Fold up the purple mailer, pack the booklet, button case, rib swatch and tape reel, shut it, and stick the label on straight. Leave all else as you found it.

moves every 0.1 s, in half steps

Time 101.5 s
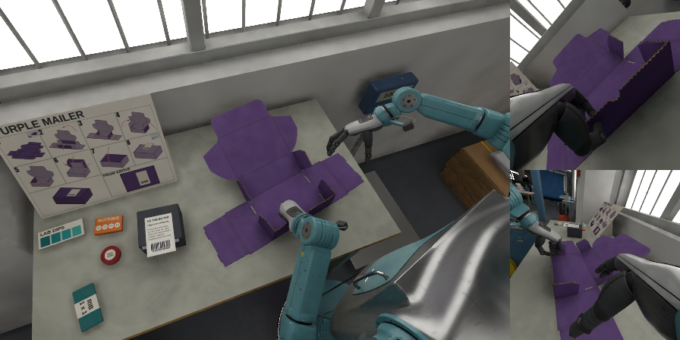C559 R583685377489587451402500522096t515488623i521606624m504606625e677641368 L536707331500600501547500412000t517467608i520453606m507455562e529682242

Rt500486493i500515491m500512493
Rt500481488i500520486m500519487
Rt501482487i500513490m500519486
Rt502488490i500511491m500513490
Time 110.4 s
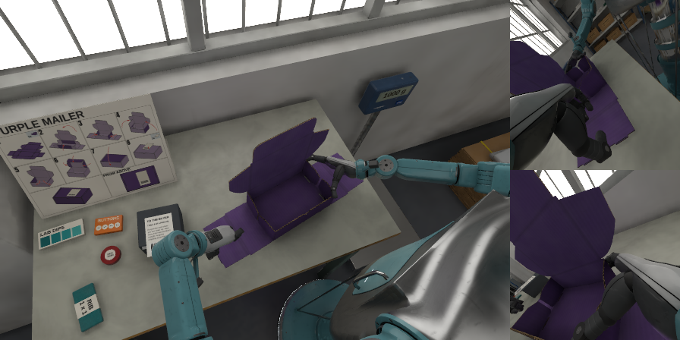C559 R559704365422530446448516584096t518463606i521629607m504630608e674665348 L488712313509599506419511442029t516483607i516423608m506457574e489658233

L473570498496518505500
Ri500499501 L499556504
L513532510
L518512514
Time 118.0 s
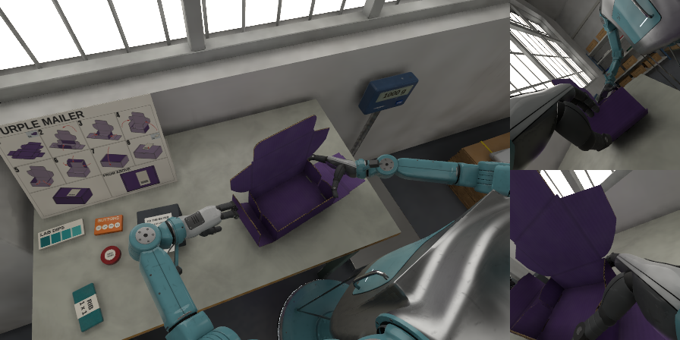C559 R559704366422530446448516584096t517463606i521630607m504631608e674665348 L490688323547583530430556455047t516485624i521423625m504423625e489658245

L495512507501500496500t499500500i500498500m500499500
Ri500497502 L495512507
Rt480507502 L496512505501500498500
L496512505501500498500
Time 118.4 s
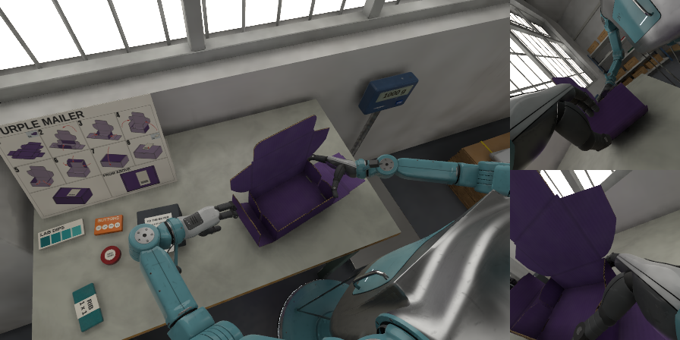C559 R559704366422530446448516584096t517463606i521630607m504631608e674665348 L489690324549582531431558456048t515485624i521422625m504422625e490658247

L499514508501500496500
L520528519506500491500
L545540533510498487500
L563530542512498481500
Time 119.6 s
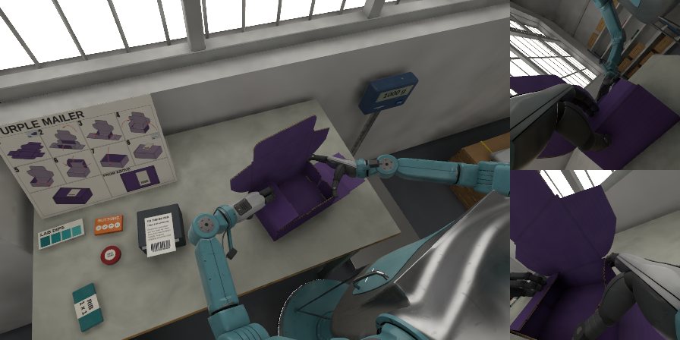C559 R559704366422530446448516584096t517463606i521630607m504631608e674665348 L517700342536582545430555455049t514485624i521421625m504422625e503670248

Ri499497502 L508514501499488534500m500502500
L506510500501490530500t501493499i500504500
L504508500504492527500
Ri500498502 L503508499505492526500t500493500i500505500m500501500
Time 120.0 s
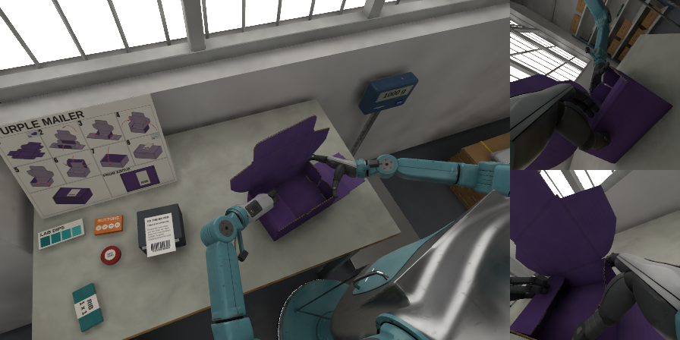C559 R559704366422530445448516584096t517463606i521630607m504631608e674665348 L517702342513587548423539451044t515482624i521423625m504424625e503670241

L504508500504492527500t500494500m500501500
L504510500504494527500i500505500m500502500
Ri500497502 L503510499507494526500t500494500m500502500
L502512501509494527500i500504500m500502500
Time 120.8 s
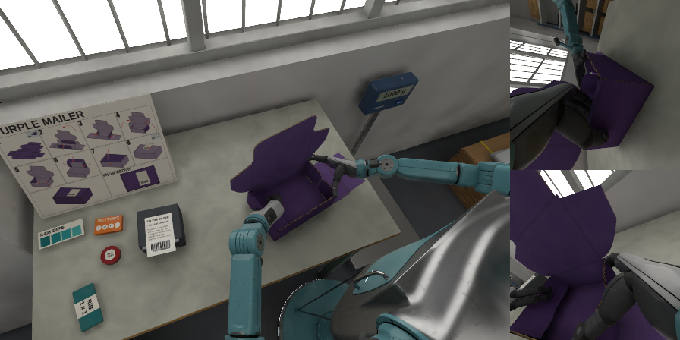C559 R559704366422530446448516584096t517463606i521630607m504631608e674665348 L517705342476579557417513446033t514477624i521429624m504428625e507672233

L497530501496498520500t502493499i500504500m500502500
L497534503494500519500t501493499i500505500
L497534501493500517500t501492499i500505499m500503499
L496522500t501491498i500506499m500503499
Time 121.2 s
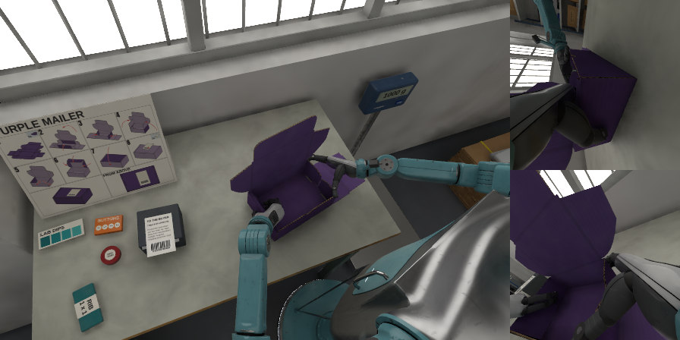C559 R559704366422530446448516584096t517463606i521630607m504631608e674665348 L516711342466576554416501446026t514473623i521433624m504431624e509674234

Lt501491498i500506499m500504499
L498506499t502491498i500506499
L498504499501500498500t502490498i500505499m500503500
L498504499t502489498i500506499m500503500
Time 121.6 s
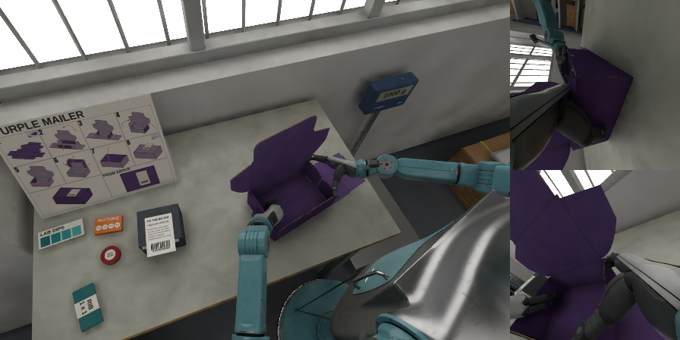C559 R559704366422530446448516584096t517463606i521630607m504631608e674665348 L515711341465576555416501446018t514469623i521437624m504435624e509674233

L498504499t502488498i500506499m500503500
L500504500501500498500t502488497i500507498m500503499
Rt480507503 L499504502501500496500t503487496i499508498m500504499
L499502502t503486496i499508498m500504499
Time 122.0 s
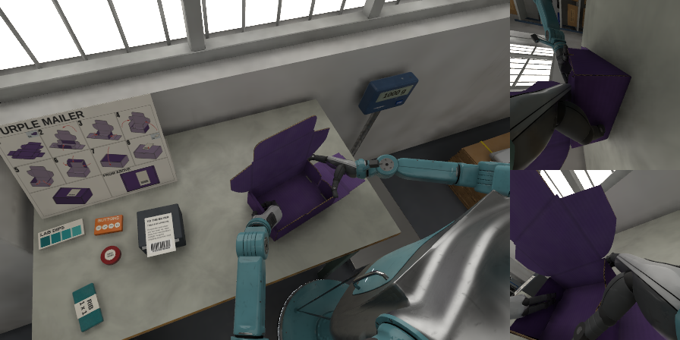C559 R559704366422530446448516584096t517463606i521630607m504631608e674665348 L514712341466576555416502445010t514465622i521441623m504439623e509673233

L500502500501502496500t504485496i499507498
L502502501504502489500t504485495i500507498m500503500
L502502501509500484500t504484495i500507498m500503500
L502502501512500481500t504483494i500508498m500504500
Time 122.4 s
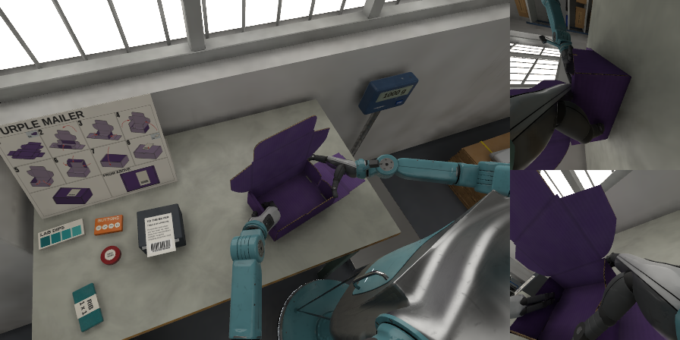C559 R559704366422530446448516584096t517463606i521630607m504631608e674665348 L514711341471576558417509446005t514463622i521444623m504442623e507672231

L501502503512500481500t504481493i500509497m500504499
Rt480507502 L501504503510502480500t505479492i500511496m500506498
L501502503510502480500t505478491i499511495
L499504502512500481500t506477491i499511495m500507497
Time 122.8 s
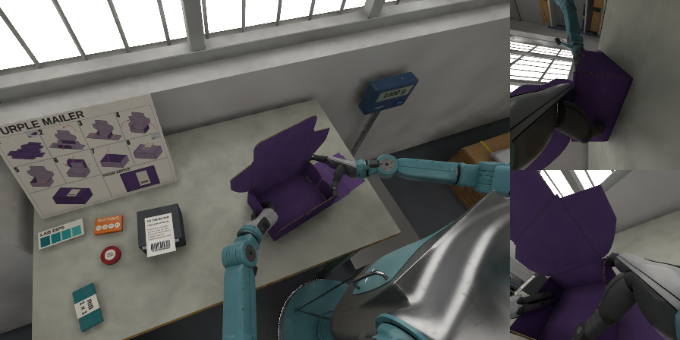C559 R559704366422530446448516584096t517463606i521630607m504631608e674665348 L514711341482574565419526447004t513463623i521445623m504442624e505671229

L499504502511500483500t506476490i499512495
L501502503507500488500t507476490m500509496
Lt508475489i499513494
hold
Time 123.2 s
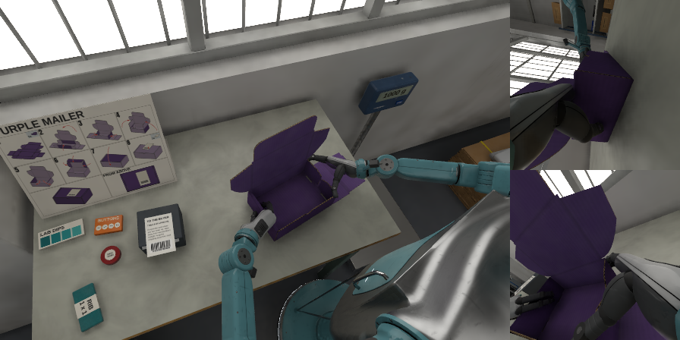C559 R559704366422530446448516584096t517463606i521630607m504631608e674665348 L514711340486573567421533448004t512462622i521445624m504441625e506671228

Lt508474488i499514493m501511494
L502502505500502500500t509473487
L502504505496502509500
L503506503491502518500
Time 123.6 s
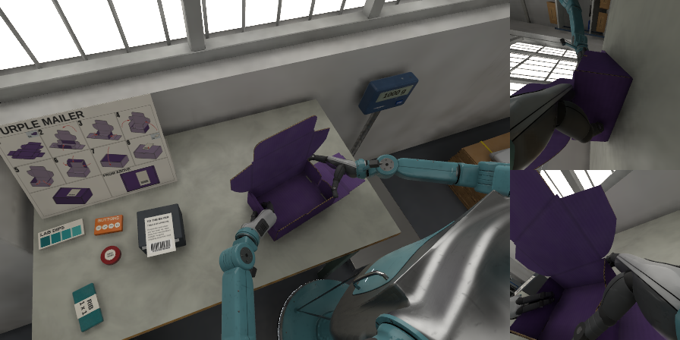C559 R559704366422530446448516584096t517463606i521630607m504631608e674665348 L514711340483573566419528448004t513461622i521445624m505441624e506671228

L505508504487500521500
L505510504487500523500
L503512503486500525500t508474488i499516493m500512494
L503514503486500525500
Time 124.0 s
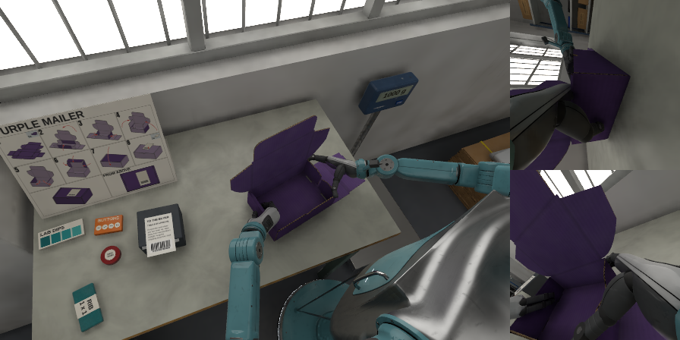C559 R559704366422530446448516584096t517463606i521630607m504631608e674665348 L514711341470575559416509446003t514462622i522444624m504443623e505671230

L502518501489500517500
Ri501498502 L500524500494500509500
L498530499496500505500
L498534499496500505500t503478491i498512495m501505498
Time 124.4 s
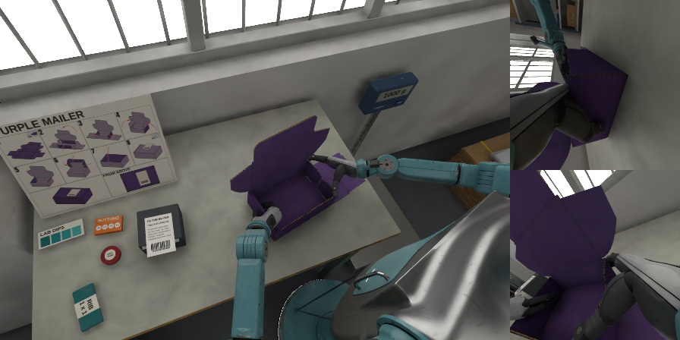C559 R559704366422530446448516584096t517463606i521631607m504631608e674665348 L514712341464573558416502446003t514462623i522445624m504444623e507672231

L498534499t501492498i499504499m500502500
L498534499t501501500i500499500m500499500
Rt480508503 Lt502501500i501499500m500499500
Ri500496502 L496528499t502501500i501498500m500498500
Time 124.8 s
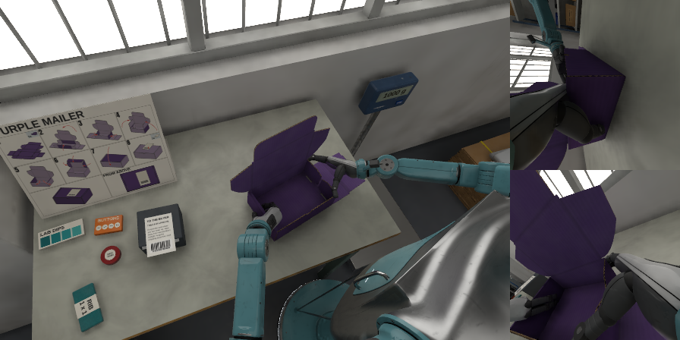C559 R559704366422530446448516584096t517463606i522631607m504631608e674665348 L514713341465575556416501446008t513466623i522443624m504443623e507673232

Lt502501499i501497500m500497500
Lt502501499
Lt501501499
Lt501501500
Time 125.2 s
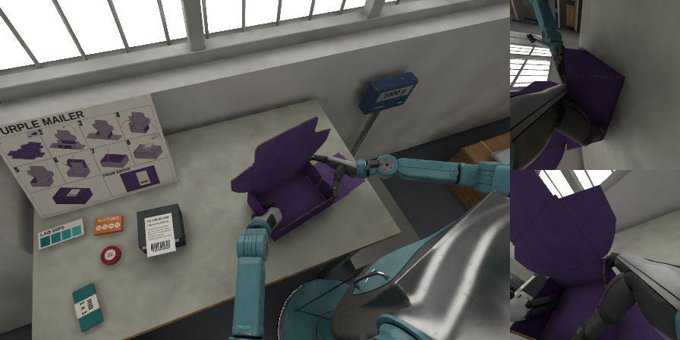C559 R559704366422530446448516584096t517463606i521629607m504631608e674665348 L515714341465576555416501446012t514467622i523441624m504440623e507673232

Lt500504500i500497500m500497500
Ri500499501 L494516500t500511501i499489501m500489501
L494512500t500511502i499488502m500488502
L494508500i499490501
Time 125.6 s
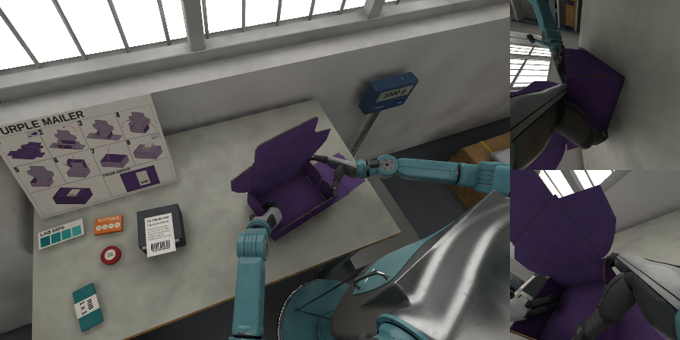C559 R559704366422530446448516584096t517463606i521629607m504631608e674665348 L514714340465576555416501446029t514475623i522432625m504431624e507673232

L494504500t501504501
L494500500t501502500
L494490498503500503500m500499500
L497452497
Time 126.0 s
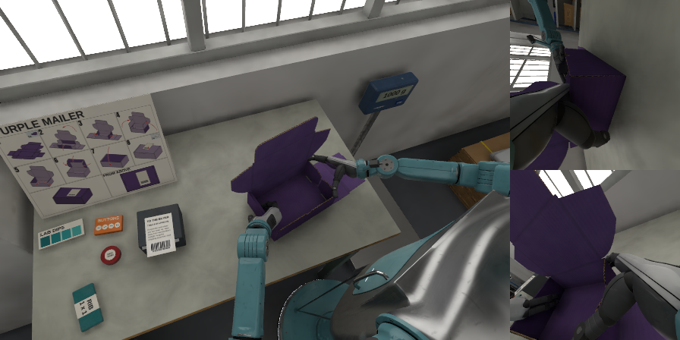C559 R559704366422530446448516584096t517463606i521629607m504631608e674665348 L514711340463575555416499445037t515479624i522427625m504427625e507672232

L501414496
Ri499499501 L503404497500494496500
L507416499497488490500t500498500i500502500m500502500e503502514
L512444503495478485500t500495500i500504500m500504500e520514521
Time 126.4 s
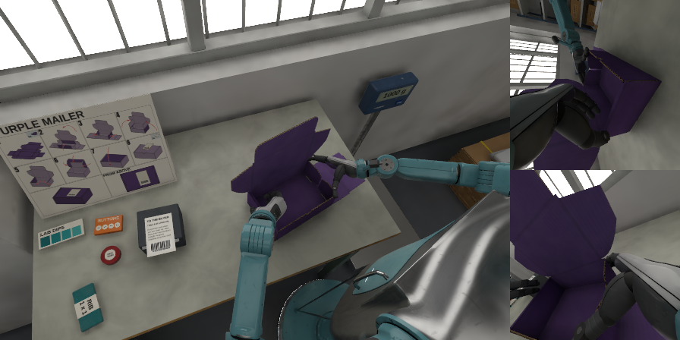C559 R559704366422530446448516584096t517463606i521630607m504631608e674665348 L515692339463577553420503440036t515479624i522428625m504428625e505671232

Ri500499501 L515474506492472482500m500504500e532520523
L514490508491468479500t500496500i500504500m500504500
L513494505491468479500t500501500i499500500m501500500
L515496506491468479500t500492498i499505499m500502499
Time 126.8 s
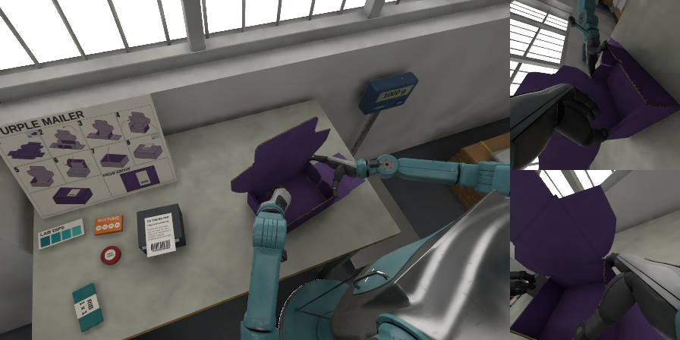C559 R559704366422530446448516584096t517463606i521630607m504631608e674665348 L518690339465585539437509423029t515475624i521432625m504431625e512675237

L515498506493468480500t500499500i500501500m500502500
L512500507493468480500t500495499i500504499m500502500
Rt479508503 L513500505491468479500t501486497i500509498m500505499
L513500505491470479500t500500501i500500501m500500501
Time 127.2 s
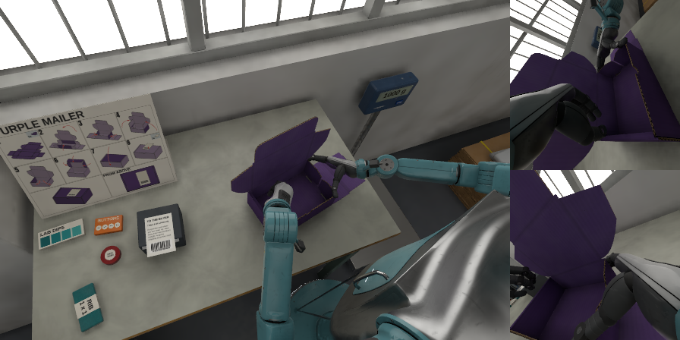C559 R559704366422530446448516584096t517463606i521630607m504631608e674665348 L522690340471592526459512410013t516465622i521439624m504435624e521679243

L513500505491470479500t501493498i500504499m500503499e525508523
L512502507491468479500t499509502i500495501m500498501e513504522
L512502507491468479500e503500520
Ri501498502 L512504507492468477500e493496519
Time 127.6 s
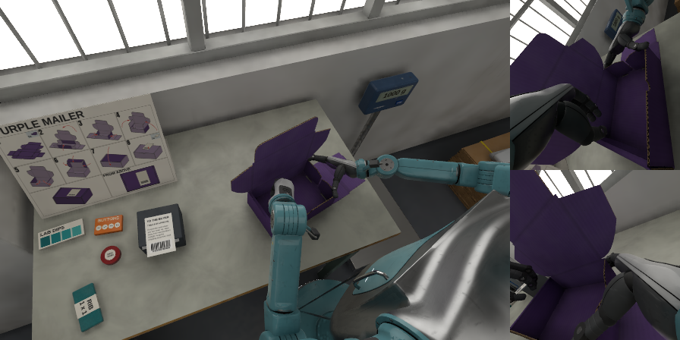C559 R559704366422530446448516584096t517463606i521630607m504631608e674665348 L525690341482597514483511402022t515471624i521435625m504434625e524680248

L510504506491468479500i500498501e483492515
Ri501498501 L509508506491468479500e481492514
L510516508493470480500e493496512
Ri500498501 L507540509492474482500e494498504
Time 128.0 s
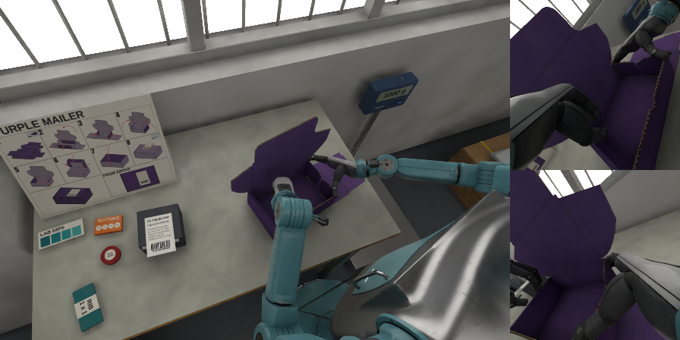C559 R559704366422530446448516584096t517463606i522629607m504631608e674665348 L528693342495600506507506400024t515473624i521434626m504434625e522678251

L501560513495480485500e498500495
L494584515497488492500
Ri500499501 L491596516499496497500
L493580512
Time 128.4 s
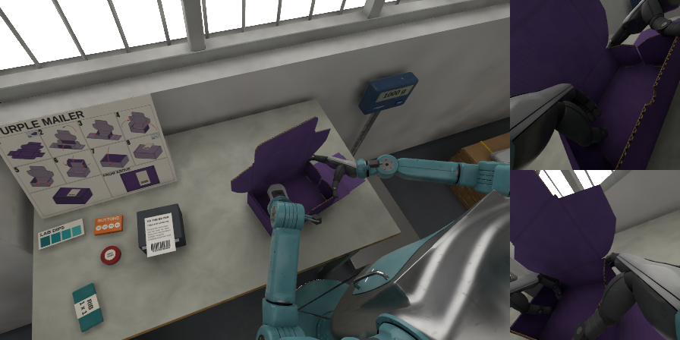C559 R559704366422530446448516584096t517463606i522630607m504631608e674665348 L527711344500600502515502401024t515473624i521434626m504434625e523679249

Rt479508502 L496554505
L499538502
L500532500
L499526497
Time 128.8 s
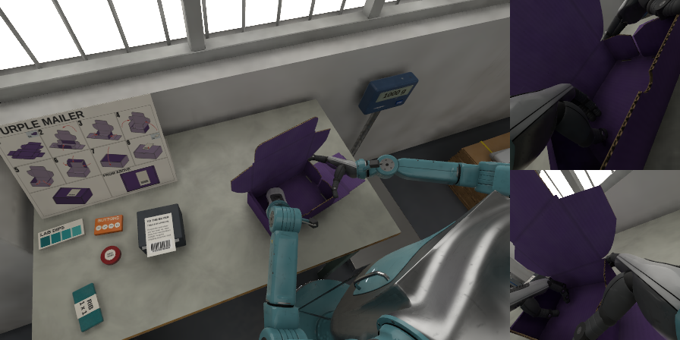C559 R559704366422530446448516584096t516464606i521630607m504631608e674665348 L527715345500600504515504401025t514474624i521434626m504434625e524679248

Ri500498501
L498526499t502499501
Lt502498501
R492510493507498503500i500499501
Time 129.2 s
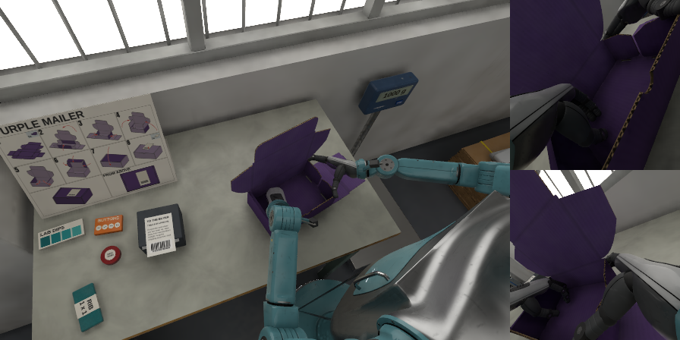C559 R559704366422530446448517584096t516464606i521630607m504631608e674665348 L527715345500600503515503401026t514474624i521434626m504434625e524679249

R491498494497496497500
R493484497487494490500
R494476500481494488500t484506502m500499500e496444563 Lt503497500
R500470504479496487500e499448551
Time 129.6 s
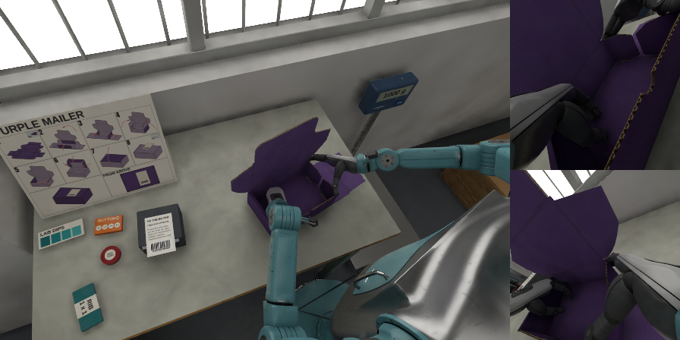C559 R559700366426530440448531579096t498470608i521631606m504632608e674656359 L527715345500600503515503401026t514475625i521434626m504434625e524679249

R522470522486498492500t505498500i500497502e516462524 Lt503496500
R545476539t515494498
R556478548500498500500t516494498i501499501m500497501 Lt503495500
R555478550t511495498i501501499m500499500
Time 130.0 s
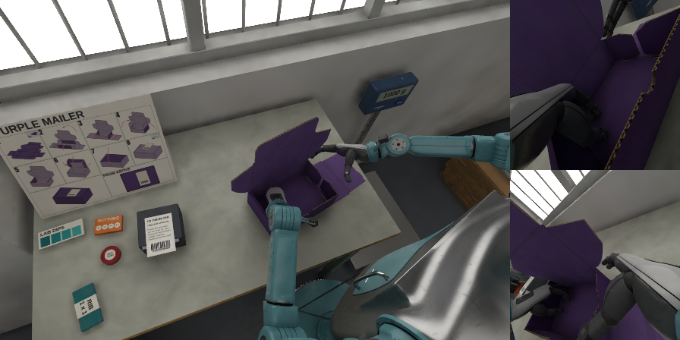C559 R569694373427529438448536577096t512465607i521628608m504630608e679650361 L527715345500600503515503401026t515474625i521434626m504434625e523679249

R555478552 Lt503495500
R552480549t502499499i500502499m500501500
R530488532
Lt503494500
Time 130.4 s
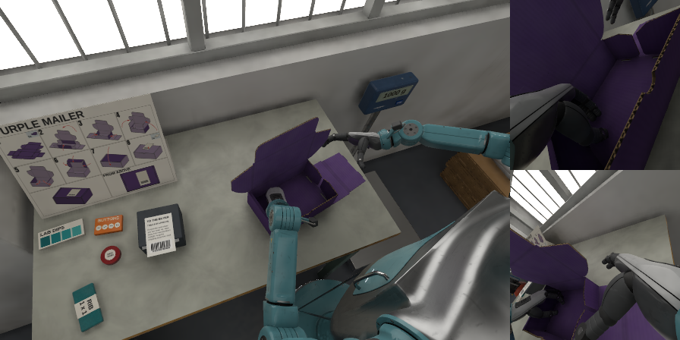C559 R578691381427529438448536577096t515464606i521630607m504630608e685647359 L527715345500600503515503401026t515474625i521434626m504434625e523679249

R499502504
Lt503494499
hold
Lt503494499
R499504504
hold
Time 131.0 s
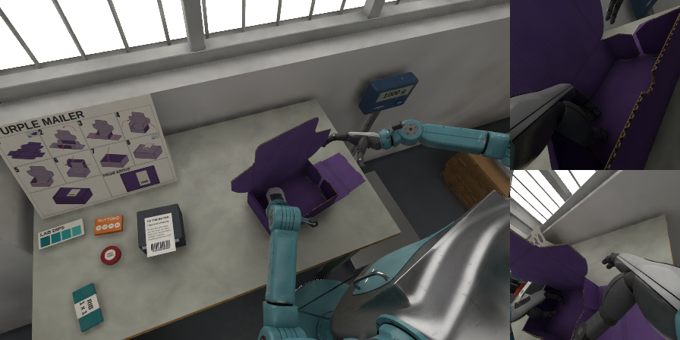C559 R578691381427529438448536577096t515464606i521630607m504631608e685647359 L527715345500600503515503401025t515474625i521434626m504434625e523679249

R499504504
Lt503493499
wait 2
Rt500500501i499499501m500499500
Rt501505505i498493506m500481506 Lt504493499
Rt502512511i496485512m500441501
Rt500519514i495481514m501422478
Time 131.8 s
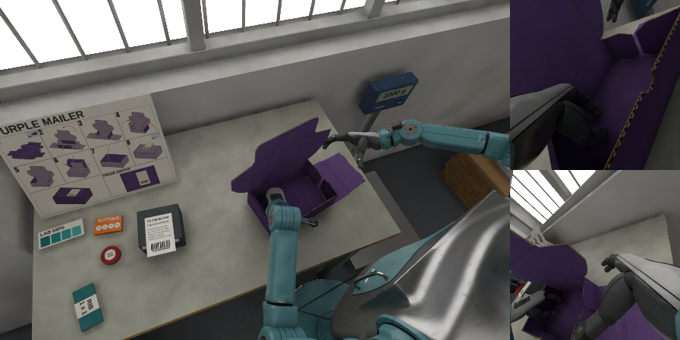C559 R578691381427529438448536577096t516468611i519624613m504608614e685647359 L527715345500600502515502401025t515473624i521434626m504434625e523679249

Rt500518512i496481512m502436462
Rt502513507i498488506m502469467
Rt500507503
Rm501498494
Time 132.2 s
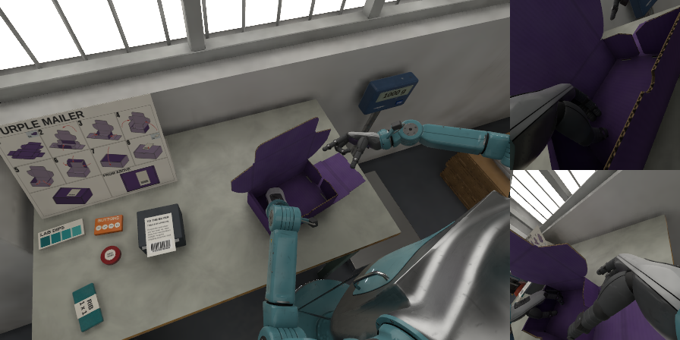C559 R578691381427529438448536577074t517486623i516605624m506545578e685647359 L527715345500600502514502401025t515473624i521434626m504434625e523679249

Rm500499497 Lt504493499
R502502505506494500500t499506501i500495501
R509504506516484502500t499511501i499490501 Lt504492499
R512504507523478503500t500511501i500487501
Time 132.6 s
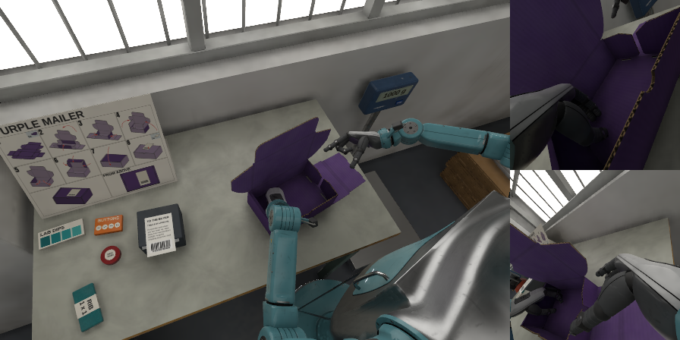C559 R579691381431532435443531576063t515493624i515599626m506544575e685648358 L527715345500600502514502401025t515473624i521434626m504434625e523679249

R514504508525474501500t500511500
R516506509525472501500t500511495i500491491
R514504508527474502500t500512487i500489485
R515504506526474504500t500512483i500489483
